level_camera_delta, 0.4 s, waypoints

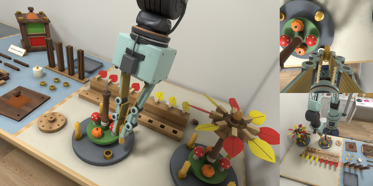R 8 373 356, -14 97 -20, 79 -1 -61, 15. Camera 512, 9 58 81, 99 -15 0

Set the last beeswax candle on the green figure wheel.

R468497482499504501494
